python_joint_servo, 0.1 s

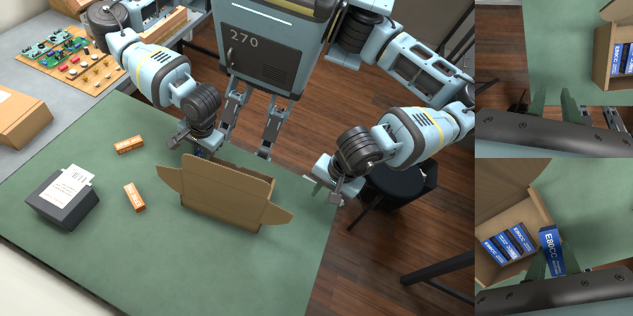R joints 106 14 -94 93 -95 85 -93, 461 -8 119, -1 -1 -100, -13 -99 1, 27. L joints 110 67 -95 115 87 -85 35, 432 337 145, 0 0 -100, -24 -97 0, 26. Torso joints 452. Base. Camera 865 209 777, -56 -15 -82, -42 90 12
right.servo_j([1.849, 0.238, -1.643, 1.618, -1.657, 1.491, -1.629])
right.gripper.move(0.027)
left.servo_j([1.915, 1.166, -1.655, 2.011, 1.517, -1.478, 0.609])
left.gripper.move(0.026)
torso.move(0.452)
base.move(0.000, 0.000, 0.000)

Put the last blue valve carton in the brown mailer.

right.servo_j([1.844, 0.134, -1.646, 1.486, -1.657, 1.480, -1.871])
right.gripper.move(0.024)
left.servo_j([1.916, 1.166, -1.654, 2.012, 1.516, -1.478, 0.611])
